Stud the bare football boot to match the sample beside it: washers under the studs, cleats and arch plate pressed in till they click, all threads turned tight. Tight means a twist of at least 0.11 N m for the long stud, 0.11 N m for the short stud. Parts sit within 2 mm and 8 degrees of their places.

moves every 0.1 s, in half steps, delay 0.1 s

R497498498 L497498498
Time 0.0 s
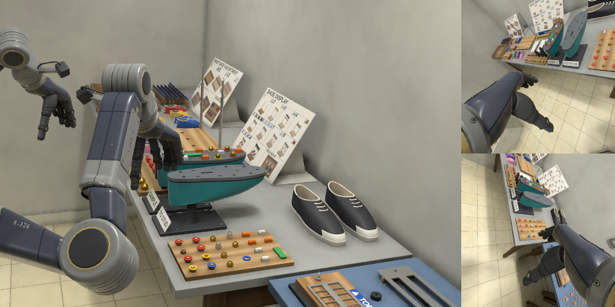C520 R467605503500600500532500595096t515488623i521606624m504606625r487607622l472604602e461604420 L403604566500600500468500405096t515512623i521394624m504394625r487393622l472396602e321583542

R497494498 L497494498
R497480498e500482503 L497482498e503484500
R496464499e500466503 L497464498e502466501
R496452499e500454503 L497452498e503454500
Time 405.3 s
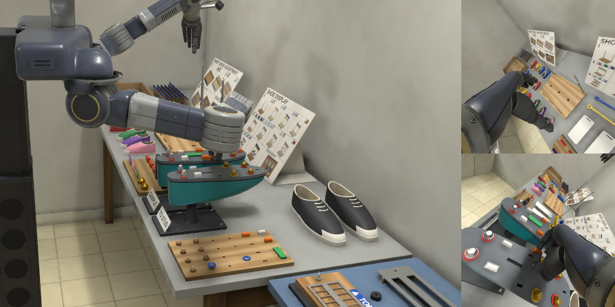C520 R498646639498600505466494594001t518534606i519556608m507544568r490541561l479540555e502589535 L474582771500600499499499400096t515512623i521394624m504394625r487393622l472396602e409571724

hold
Rt500502499
hold
hold
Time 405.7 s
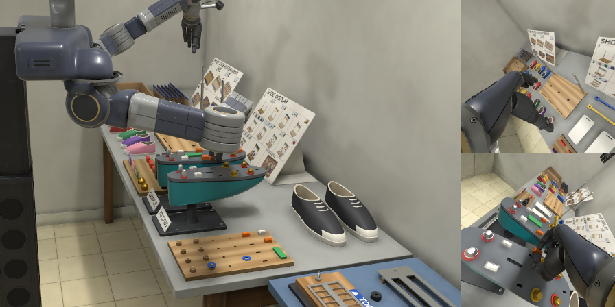C520 R498646639498600505466494594001t518534606i519556608m507544569r490541561l478540555e502589535 L474583771500600499499499400096t515512623i521394624m504394625r487393622l472396602e409571724

hold
hold
R500508497505500503500
R500516497508502506500
R501518496507502505500
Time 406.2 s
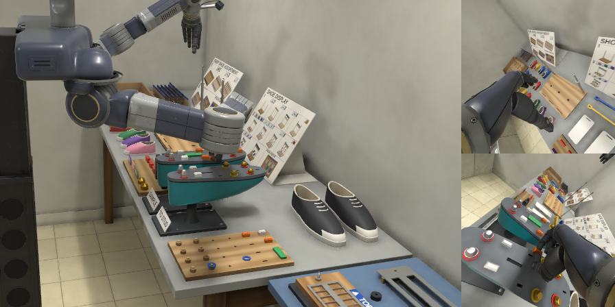C520 R498646639497600507466493594001t518534606i519556608m507544569r490541561l478540555e502591535 L474583771500600499499499400096t515512623i521394624m504394625r487393622l472396602e409571724

R499516494
R498516496502500501500
R498514499
hold
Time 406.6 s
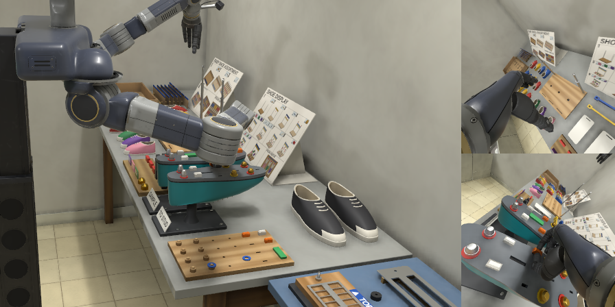C520 R498650638494599510467489594001t518534606i519556608m507544569r490541561l478540555e501595534 L474582771500600499499499400096t515512623i521394624m504394625r487393622l472396602e409571724

hold
hold
R498500496t500506498i501494497
R498504496t501512494i502489493m500500499r499500499l500500499
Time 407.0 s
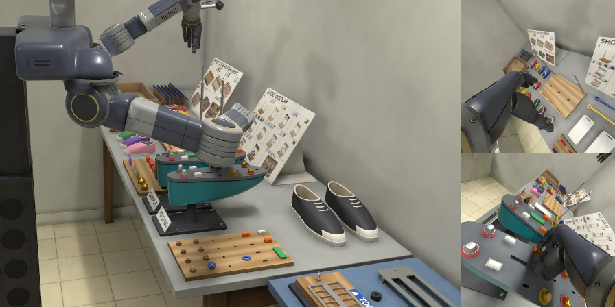C520 R498651639494599510467489594001t518534606i519556608m507544569r490541561l478540555e500596534 L474583771500600499499499400096t515512623i521394624m504394625r487393622l472396602e409571724

R498506499t502517491i503484490m500500497r499501498l500500498
R500506497i503484489r500500497e500498503
R497508498m500500497r500501497l501501498
R497512498m500500497l501501498
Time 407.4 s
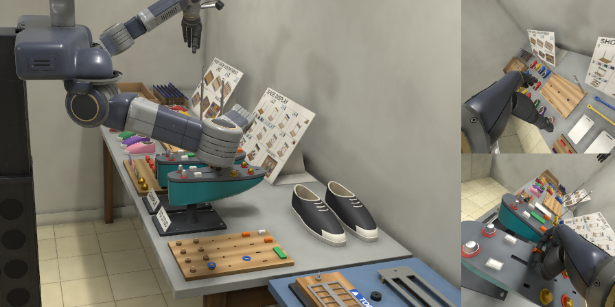C520 R498652638494599510467488594000t518535606i519556608m507544566r490541559l478540553e500596534 L474582771500600499498499400096t515512623i521394624m504394625r487393622l472396602e409571724

R500514497r500501498l500501498
R500518497
Rm500501499r500501498
hold
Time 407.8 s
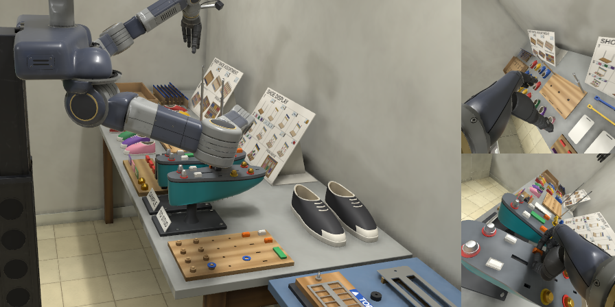C520 R498652639494599511467488594000t518535606i519556608m507544564r490542557l478542551e500596534 L474582771500600499499499400096t515512623i521394624m504394625r487393622l472396602e409571724

R498510496
R498506496
R498500496
R498496496
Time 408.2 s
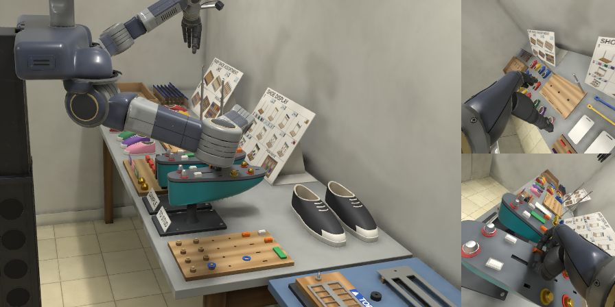C520 R498652639494599510467489594000t518535606i519556608m507545563r490543556l478542551e500596534 L474583771500600499499499400096t515512623i521394624m504394625r487393622l472396602e409571724

R500494497
R498492499
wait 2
Rt502513493i502487492
Rt501505498i501495498
Rt500499500i500501500
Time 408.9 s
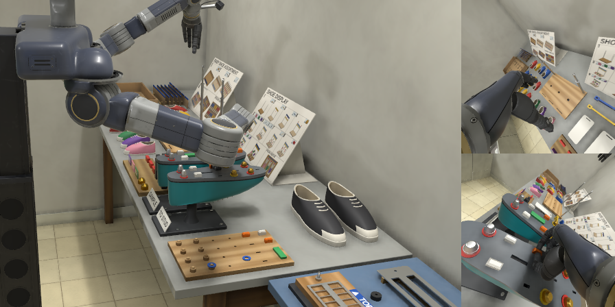C520 R498652639494599510467489594000t518535607i519555609m507545563r490543556l478542551e500596534 L474582771500600499499499400096t515512623i521394624m504394625r487393622l472396602e409571724

R498494496t500498500i500503500
Rt500496500i500504499
Rt500496501i499505500
Rt500496500i499506500m500499505r500498504l501498502
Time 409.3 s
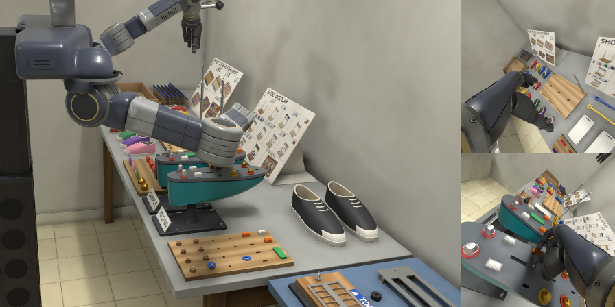C520 R498651639494599510467489594004t518533607i519558609m507545563r490543556l478542551e500596534 L474582771500600499499499400096t515512623i521394624m504394625r487393622l472396602e409571724

Rt500499499i499505499m500498507r500499504l501497503
Rm500498508r500498507l501498506
Rm499500506l500500504
Ri499500500r500500504l500500503
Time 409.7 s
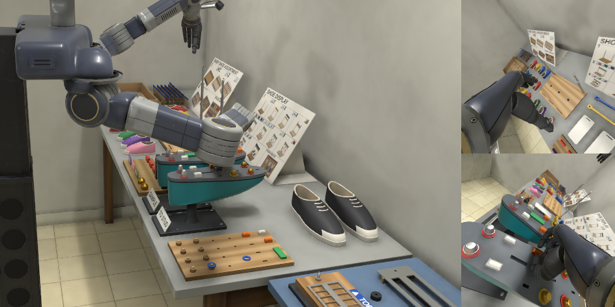C520 R498651639494599510467489594009t518529607i518564608m507543570r490541560l479539554e500596534 L474583771500600499499499400096t515512623i521394624m504394625r487393622l472396602e409571724

Rm500501502r500500502l500500502
R500494497r500500502
R500480497m500500501r500500502l500500502
R501466496
